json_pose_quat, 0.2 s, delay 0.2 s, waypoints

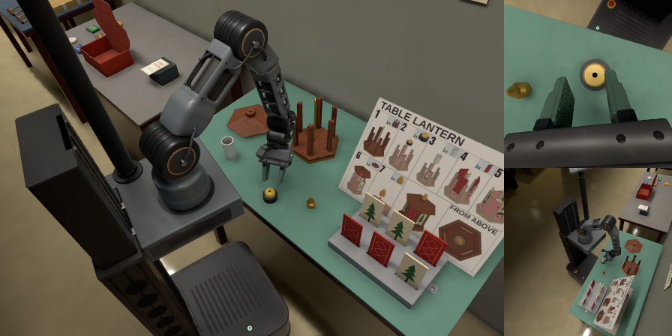R 328 -8 862, -46 -37 -81, -64 77 0, 39. Base. Camera -14 -669 1754, 26 62 -74, 86 -49 -11
{"arm": {"position": [0.328, -0.008, 0.862], "rotation": [0.293, 0.322, -0.894, 0.104], "gripper": 0.039}, "base": [0.000, 0.000, 0.000]}

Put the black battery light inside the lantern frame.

{"arm": {"position": [0.310, -0.014, 0.846], "rotation": [0.290, 0.346, -0.885, 0.112], "gripper": 0.075}, "base": [0.000, 0.000, 0.001]}
